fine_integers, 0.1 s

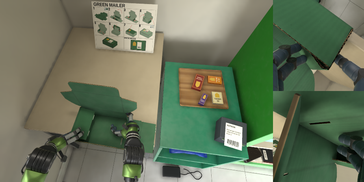R 661 -99 35, 54 63 -56, -83 50 -25, 77, tips 0 -51 145, 12 44 145, -12 42 146. L 566 104 66, 71 -32 -63, -9 84 -53, 48, tips 0 32 145, 12 -38 146, -12 -28 146. Base. Camera 391 -256 859, 49 9 -87, 12 -99 -4
66057,-9949,3491,-11937,18221,3202,7697,0,-5103,14490,1152,4399,14477,-1152,4208,14646,56620,10394,6596,-3809,22929,-6138,4783,0,3155,14477,1151,-3848,14619,-1152,-2828,14562,0,0,0

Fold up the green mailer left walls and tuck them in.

65989,-9943,1434,-12305,18158,2690,7407,0,-4777,14546,1152,4280,14616,-1152,4162,14647,57090,10382,5801,-2645,24922,-4807,1982,0,1432,14071,1152,-2384,14421,-1151,-1798,14359,-1,7,1
